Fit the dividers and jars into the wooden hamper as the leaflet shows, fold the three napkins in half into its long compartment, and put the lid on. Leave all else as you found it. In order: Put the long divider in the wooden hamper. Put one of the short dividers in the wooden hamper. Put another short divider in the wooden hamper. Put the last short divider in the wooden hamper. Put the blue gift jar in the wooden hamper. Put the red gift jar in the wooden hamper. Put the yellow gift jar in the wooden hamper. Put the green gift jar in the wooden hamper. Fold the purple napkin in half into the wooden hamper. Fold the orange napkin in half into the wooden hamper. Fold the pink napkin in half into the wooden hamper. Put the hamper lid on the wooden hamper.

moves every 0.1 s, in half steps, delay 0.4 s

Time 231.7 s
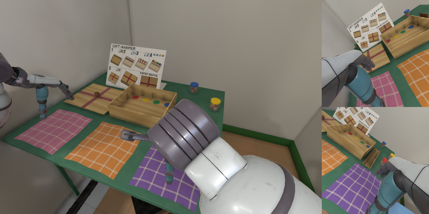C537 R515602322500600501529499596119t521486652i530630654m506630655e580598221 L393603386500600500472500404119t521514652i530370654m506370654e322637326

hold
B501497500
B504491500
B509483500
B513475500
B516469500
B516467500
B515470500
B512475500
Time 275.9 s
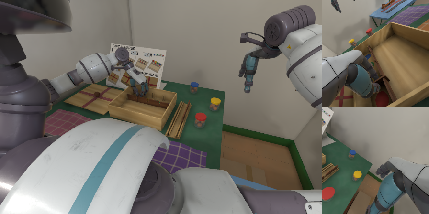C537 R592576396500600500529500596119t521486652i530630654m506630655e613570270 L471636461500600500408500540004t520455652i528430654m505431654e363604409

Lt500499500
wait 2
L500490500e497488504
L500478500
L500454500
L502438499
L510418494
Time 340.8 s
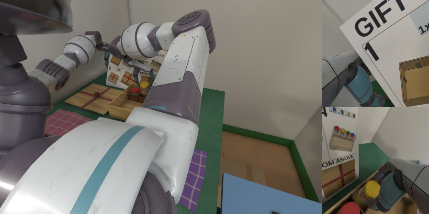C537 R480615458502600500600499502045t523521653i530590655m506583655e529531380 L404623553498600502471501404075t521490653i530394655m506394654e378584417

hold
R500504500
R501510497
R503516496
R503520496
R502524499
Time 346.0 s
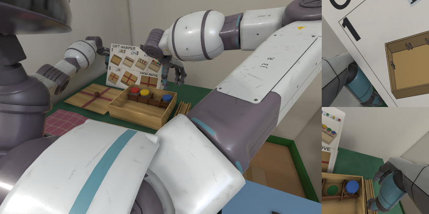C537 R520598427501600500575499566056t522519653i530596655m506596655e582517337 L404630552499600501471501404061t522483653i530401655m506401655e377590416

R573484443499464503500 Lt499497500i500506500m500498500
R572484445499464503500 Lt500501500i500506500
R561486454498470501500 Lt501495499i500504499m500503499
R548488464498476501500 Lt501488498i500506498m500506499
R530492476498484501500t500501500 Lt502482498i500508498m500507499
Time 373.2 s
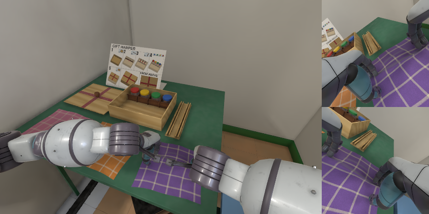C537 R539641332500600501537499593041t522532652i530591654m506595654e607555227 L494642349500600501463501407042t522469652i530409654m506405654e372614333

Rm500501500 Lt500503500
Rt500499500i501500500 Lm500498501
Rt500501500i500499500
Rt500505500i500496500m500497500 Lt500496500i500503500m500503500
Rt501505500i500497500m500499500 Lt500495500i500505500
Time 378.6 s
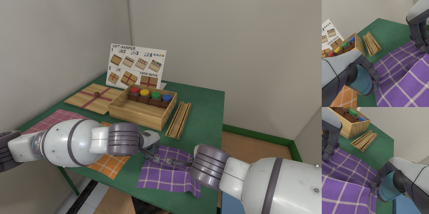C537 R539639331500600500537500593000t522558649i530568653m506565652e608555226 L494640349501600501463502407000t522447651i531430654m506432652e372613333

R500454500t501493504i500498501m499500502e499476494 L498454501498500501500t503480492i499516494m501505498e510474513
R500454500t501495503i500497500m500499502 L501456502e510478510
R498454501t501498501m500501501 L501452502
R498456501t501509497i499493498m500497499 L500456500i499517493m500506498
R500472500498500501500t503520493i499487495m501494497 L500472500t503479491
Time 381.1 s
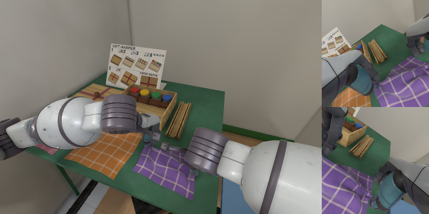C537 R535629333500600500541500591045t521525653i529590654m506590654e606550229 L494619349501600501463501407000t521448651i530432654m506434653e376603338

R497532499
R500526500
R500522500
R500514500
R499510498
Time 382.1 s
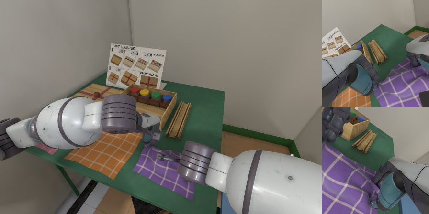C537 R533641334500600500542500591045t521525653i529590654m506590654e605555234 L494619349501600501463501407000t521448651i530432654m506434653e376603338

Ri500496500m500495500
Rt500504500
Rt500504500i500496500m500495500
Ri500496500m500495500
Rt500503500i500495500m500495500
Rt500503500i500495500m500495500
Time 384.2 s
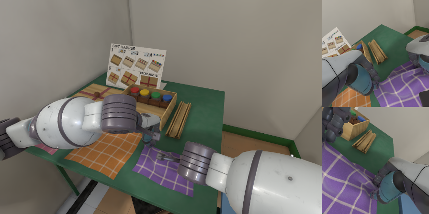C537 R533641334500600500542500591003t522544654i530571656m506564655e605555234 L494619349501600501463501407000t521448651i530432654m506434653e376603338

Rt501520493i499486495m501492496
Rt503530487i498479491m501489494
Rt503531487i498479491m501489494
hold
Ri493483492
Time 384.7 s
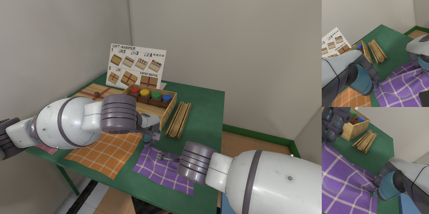C537 R533641334500600500542500591000t522546654i530565656m505563656e605555234 L494619349501600501463501407000t521448651i530432654m506434653e376603338

Ri492485493
hold
hold
Ri496482492
hold
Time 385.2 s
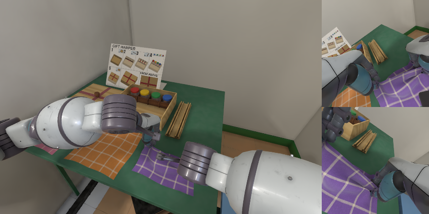C537 R533641334500600500542500591000t522548654i537560654m505562655e605555234 L494619349501600501463501407000t521448651i530432654m506434653e376603338

hold
hold
Lm501506497
hold
hold
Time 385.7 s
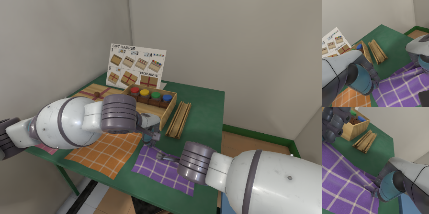C537 R533641334500600500542500591000t518548653i526564655m504562655e605555234 L494619349501600501463501407000t521446651i530435653m506433653e376603338

hold
hold
hold
hold
hold
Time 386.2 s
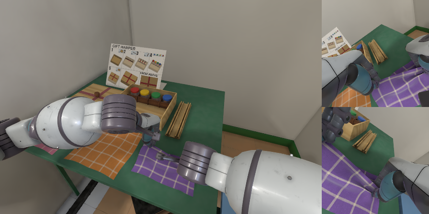C537 R533641334500600500542500591000t518548653i526564655m504562655e605555235 L494619349501600501463501407000t522446651i530435653m506433653e376603338

hold
hold
hold
hold
hold
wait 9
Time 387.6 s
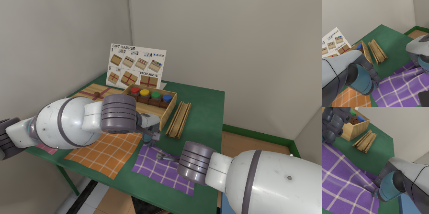C537 R533641334500600500542500591000t518548653i526564655m504562655e605555235 L494619349501600501463501407000t522446651i530435653m506433653e376603338

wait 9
R502500499
R503492498
R507480496500498500500 L500498500
R509468495 L500494500
R510456497500496500500 L500490500
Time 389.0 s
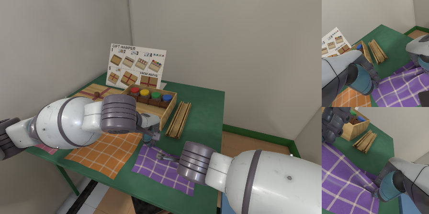C537 R533641334500600500542500591000t518548653i526564655m504562655e605555235 L494619349501600501463501407000t522446651i530435653m506433653e376603338

R510450497e505476481 L500488500
R510448497e503472480 L500486500e502496503
R508448498500498500500 L500484500e509490504
R508448498 L500482500
R506448499500496500500 L501478502
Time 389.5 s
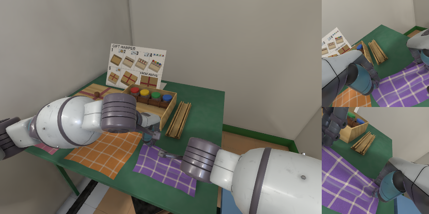C537 R535635333500600500541500591000t518548653i526564655m504563655e606553231 L494618349501600501463501407000t522446651i530435653m506433653e376603338

R505448497 L500478500498500501500
R503450498 L500476500
R504448500500498500500 L498476501e502476508
R503450501498496501500 L498478501501498502500e500466512
R503456501 L498480501e495460512
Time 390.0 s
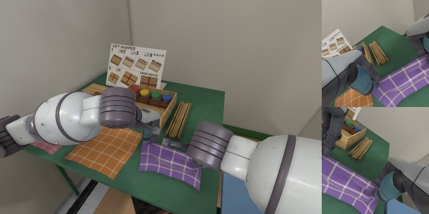C537 R536622333500600500539500592000t518548653i526564655m504563655e607547226 L495614349501600501463501407000t522446651i530435653m506433653e377601339

R502464499500498500500 L500482500e494464510
R502476499 L499486503
R502486499 L498494501
hold
hold
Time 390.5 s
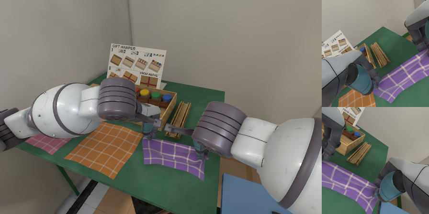C537 R537610332500600500537500593000t518548653i526564655m504563655e607543223 L494608349500600500464500407000t522446651i530435653m506433653e378595341

R503500501
hold
hold
hold
hold
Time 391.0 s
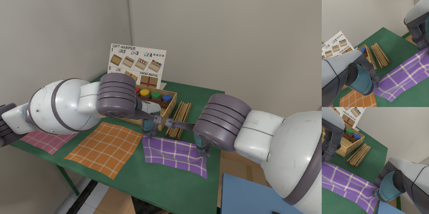C537 R537606332500600500537500593000t518548653i526564655m504563655e607542223 L495606349500600500464500407000t522446651i530435653m506433653e378592342

hold
hold
hold
hold
hold
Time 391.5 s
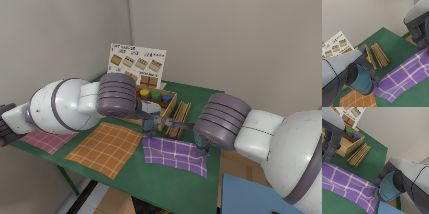C537 R537606332500600500537500593000t518548653i526564655m504563655e607542223 L495606349500600500464500407000t522446651i530435653m506433653e378592342

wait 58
R497502504 L493500504
R492502507 L488498507
R482500513 L478494515
R474498519e487482535 L471492521
R460498527 L458490528
R451498535 L448488534
R442498540 L439484539
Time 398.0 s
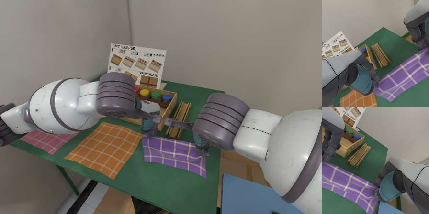C537 R536606333500600500536500593000t518548653i526564655m504563655e607542224 L494606349500600500464500407000t522446651i530435653m506433653e377592342

R439498543 L437484543e435484491
R436498545500498500500 L437484547e430484489
R437498547 L436486550
R439498551e456484577 L437488552
R440500552e454486577 L439492551
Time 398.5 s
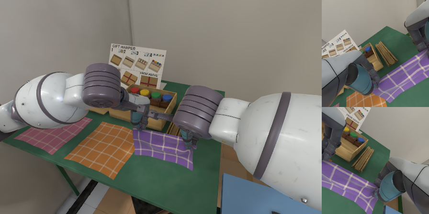C537 R526605340500600500537500593000t518548653i526564655m504563655e602538237 L484603356500600500464500407000t522446651i530435653m506433653e367590340

R441500554e453486572 L440496552
R442502556 L441498554
R444502555 L442500556
R444502555 L443500557
R445500557 L443502557
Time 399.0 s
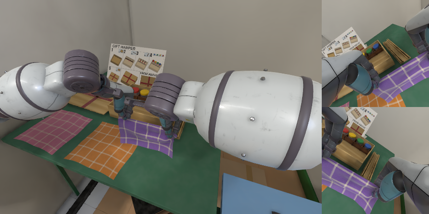C537 R510605351500600499536500593000t518548653i526564655m504563655e592534255 L468600368500600500464500407000t522446651i530435653m506433653e351587337

R443502557 L445500557e455490482
R446502558 L446500558
R448504559e443498557 L449502561
R460506564e448500550 L461506566502500499500
R473510570 L473508570503500498500
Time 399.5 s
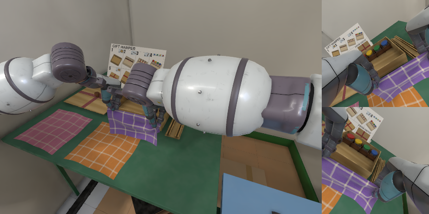C537 R496605364500600499536501593000t518548653i526564655m504563655e580533272 L454599381500600500464500407000t522446651i530435653m506433653e339587332

R490514572 L491514574503500498500
R506514572 L506514575505500497500
R518518568 L519518574506500499500
R523522565 L526520570508498498500
R526524563 L528526567508498498500e536508514
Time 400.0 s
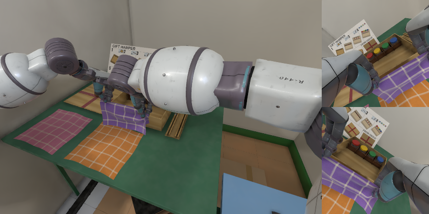C537 R485606379500600499536501593000t518548653i526564655m504563655e567533285 L442600396500600500464500407000t522446651i530435653m506433653e333585329

R527528560 L527532565510500497500e532510512
R525534557 L526538563510500497500e527516508
R523538553 L524544560511500496500
R521544550 L523550556511500496500
R519548546 L521556553511500496500
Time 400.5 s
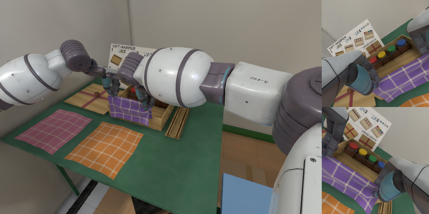C537 R488610396500600499536501593000t518548653i526564655m504563655e561538291 L446605415502600504464505407000t522446651i530435653m506433653e341588332

R520552544 L520560548511500496500
R518552540 L518560545511498496500
R518550536 L515560540511498496500
R515550531 L512556534511500496500e511526496
R511542524 L510550526510500497500e509522495
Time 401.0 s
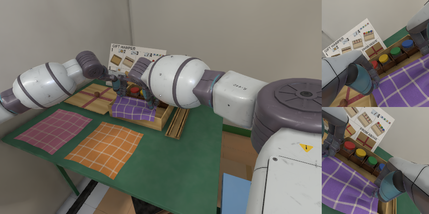C537 R493619410500600499536501593000t518548653i526564655m504563655e556545296 L452616430505599512464512408000t522446651i530435653m506433653e348593334

R508534518502500499500 L506540519510500497500e504518495
R507522512 L504528511
R506516506 L502518508
R504510503
hold
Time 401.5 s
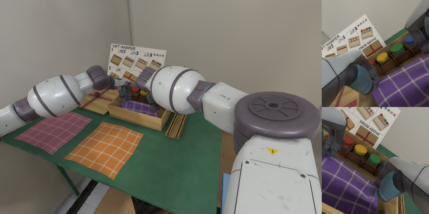C537 R496631418500600499536501593000t518548653i526564655m504563655e551554299 L456629439508598519465521409000t522446651i530435653m506433653e353600334

hold
L497502499
hold
hold
hold
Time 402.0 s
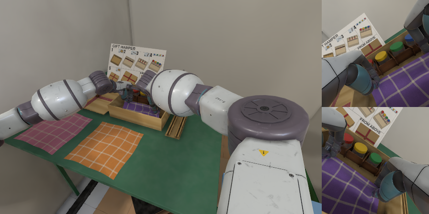C537 R497634420500600500536500593000t518548653i526564655m504563655e550556300 L457633441509597522465523409000t522446651i530435653m506433653e354601333

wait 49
L499502503503498501500
R503504501498500501500 L500504504
R502508503495500503500 L501508506503500498500
R503510505490500503500 L503510510503500498500
R504512507487500505500 L502512512506500499500
R502512508487500505500 L503512514508500498500
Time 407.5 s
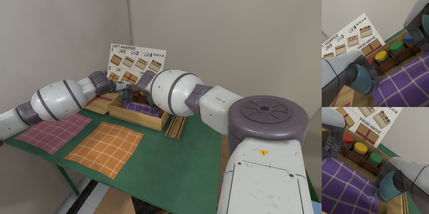C537 R497634420500600500536500593000t518548653i526564655m504563655e550556300 L456633441509597522465524410000t522446651i530435653m506433653e354602333

R504514507487500505500 L503514514508498498500
R504514507487500505500 L503514514508498498500
R504514507487500505500 L505514513508500498500
R503512505490500506500 L504512511
R502508503493500504500 L502510508503500498500
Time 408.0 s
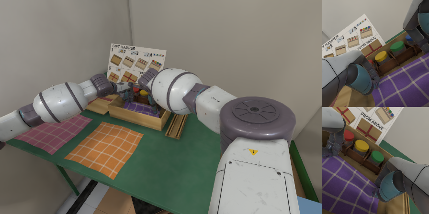C537 R497636421497600491536509593000t518548653i526564655m504563655e547558302 L457635444510596526465528411000t522446651i530435653m506433653e354604333

R504506503495500503500 L501504506503498498500
hold
hold
hold
Rt506525490i503482492m502492495 L498502501t502483493i499511495m500505497
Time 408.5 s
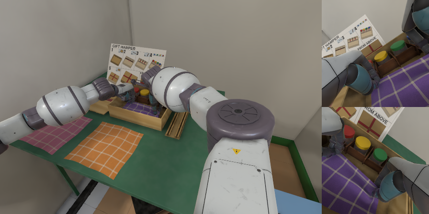C537 R497638423493598482535519592000t518548653i526564655m504563655e542561305 L459638447512595530465533412000t522446651i530435653m506433653e356606332

Rt505507496i503500499m501505498 Lt501496498i499502498m500499499
Rt503486500i502516501m501515500 Lt500511502i500491501m500492501
Rt502479500i499520500m501520500 Lt500516502i500488501m500491501
Rt501477502i500519500m501516500 Lt500517503i500488502m500488502
Rt500489500i500513499m500512499 Lt500509501i500494501m500488502
Ri500509499m500508500 Lt500502500i500499500m500489502
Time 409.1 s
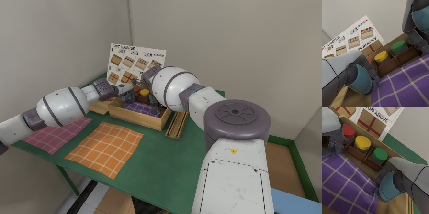C537 R497638423492598481535521591000t520549653i530565655m505564655e541562305 L459638447513594532466534412000t521446651i530434653m506432653e356607332

Ri500507500m500508501 Lt500501500m500490502
Lm500492502
Ri501503500m500505500
R503502501499500498500 L504500500m499495502
R503498501m500503500 L504498500
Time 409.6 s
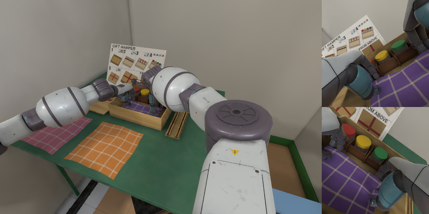C537 R497638422492598481535521591039t522528653i529588654m506586654e541561305 L458638447512594532467534412020t521462653i530422655m506423653e355607332

R503488501502500499500i500500501 L504492500498502501500
R503476498504500500500i500497501m500501501 L502482499497502502500
R503464496506500499500m500498500e516468491 L502470495495500503500t500504500i500495500m500492501
R501456493507500496500m500497500e516466491 L500462491492500502500t500508500i500492500m500489501
R500454491509500495500e517464490 L498458488490500503500t500509500i500491500m500494499
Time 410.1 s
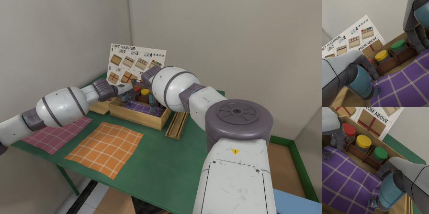C537 R497638422493598481535520591043t522527653i530592654m506591654e541561305 L458638447512594532467534412021t521462653i530422654m506420655e355607332

R500458491510500497500m500498500e523470484 L493456488490500503500m500499499
R501460493510500497500m500499500e520470486 L495454487490500503500
R500462491508500498500e518474487 L492454486490500506500
R500464491507500496500e515476489 L492458486490500506500m500501500
R501470493507500496500e515484489 L493460488489500504500
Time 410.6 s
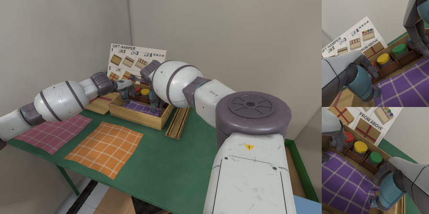C537 R498629421495599487536514592041t522527653i530589655m506589655e545554303 L458631446510596527466529411037t521469653i530415654m505410655e355602334

R499474494507500496500e511484491 L495470491490500503500
R500484496 L497478495
R501492497 L498490497497500502500
R500500500500500500500
hold
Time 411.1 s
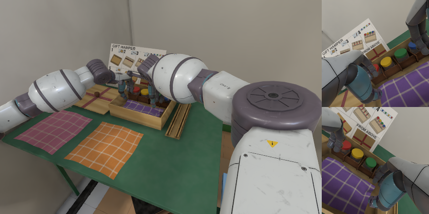C537 R498620420498600495536506593041t522527653i530589655m506588655e550548300 L456621442507598519465520408040t521472653i530412654m505411655e355596336

hold
L500498500
hold
hold
R500504500t500502501i499495500m500496500 L499504498t500497500i500503500m500504500
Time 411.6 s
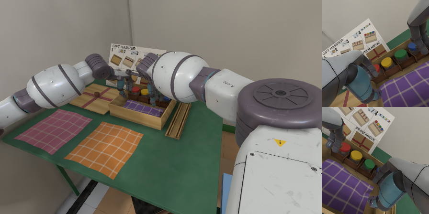C537 R498618419499600497536504593041t522527653i530589655m506588655e551547299 L455618441506599516465517408040t521472653i530412654m505411655e356593337

R500508500t500506501i499494500m500495500 L498510497498502501500t500493500i500506500m500506500
R499518498t500509500i500493500m500495500 L497518495495502503500t500494500m500506500
R497524499502500499500t500505500i500493500m500495500 L496524493492500502500i500504500m500506500
R497532499t500505500m500495500 L496532489489500504500t500497500i500504500m500505500
R497536499503500498500t500502499i500497499m500499499 L495538487489500504500t500497500i500504500e501500502
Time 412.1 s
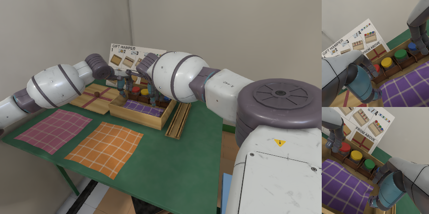C537 R498618419499600497536504593038t522528653i530586655m506586655e551547299 L455618441506599516465517408037t521471653i530414654m505414655e356593337

R496538500t500511497i500493497m500496498 L495540487487502505500t501500500i500501500
R496538500504502500500t499500500i500500499m499500500 L495540487487502505500t501494499i500504499m500503499
R498538501t500505499i500497499m500498500 L495538487489502504500t500499500i500501500m501500500
R499540498t501509498i500494499m500497500 L496540489491500505500t500498500i500501500m500500499
R499538498t502514496i500491498m501495499 L498538492495500503500t500494498i500504499m500502499
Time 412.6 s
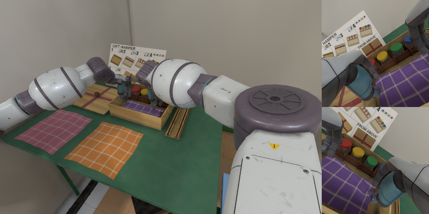C537 R497625419500600498536502593021t522537653i530577654m506580654e551550299 L454626438503600508464509407023t521464653i530421654m505422655e356594336

R498534501t499494502i500505502m500501501 L500536496t499500500i500499500m500499500
R500532500t499489503 L498530497
R500524500i500508502 L499524498
R500516500 L499516498t500502501
R500508500 L501510497
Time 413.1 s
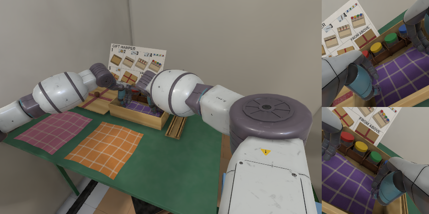C537 R497634419500600500537500593003t523549650i530569652m506576653e551555300 L453634435500600500463500407017t522461653i530424654m506423654e357597336

L500504500
L500502500
hold
hold
hold
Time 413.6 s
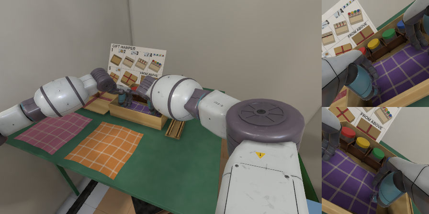C537 R497639419500600500537500593019t522538653i530578655m506578654e550558300 L453640434500600500463500407021t521463653i530422654m506422654e356599335

R500504500 L500502500
L501504502
R499504503 L502504503
R500504504 L503504505
R502504508i500501500 L503504510m500500501
R503504510 L505504513t500499500
R503504510 L506504515t500499499
R505504509 L506504515
R505504509 L503504514
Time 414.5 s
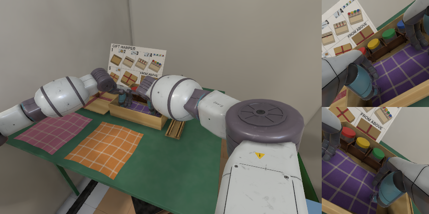C537 R497639419500600500537500593019t522538653i530577654m506578654e550558300 L453640435500600500463500407021t521463653i530422654m506422654e357599335

R505504509 L503504514m499497501
R502504508i500502501 L504504511t500500501
R504504507m500502500 L505504509
Lm500496501
L500504504
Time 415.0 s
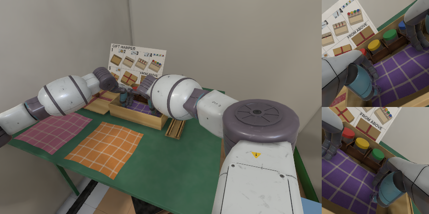C537 R498639421500600500537500593019t522538653i530578654m506578654e549558301 L454640438500600500463500407019t521462653i530422654m506424654e360599336

Rm500500501
Rm500499500
Rm500499500
R501504502i501501500 Lt501500499
R501498502502500499500 L497498502m501498501
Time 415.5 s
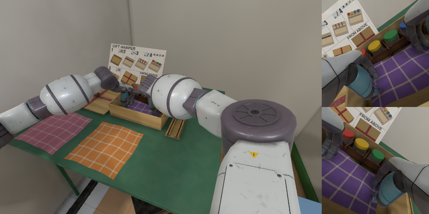C537 R498639422500600500537500593020t522538653i530578655m506579654e548559301 L455640439500600500463500407021t521462654i530422654m505421654e362599337

R500492500t500498500i501503500m500502500 L492492502502500499500t501502499i500499500m501497501
R499488494505500497500t500495500i500507500m500505500 L492486498505500497500t500506500i500495500m501493501e480492497
R495486487507500496500t500492500i499508500m500508500 L492484491507500496500t500509501i500492501m500492500
R491488480510500497500t500492500i499507500m500508500 L492488482509500495500t500508500i500492500
R490494478511500496500 L490496478511500496500t500505500i500495500m499497499
R493500479511500496500 L491502480511500496500
R492504482509500495500 L494506485509500495500
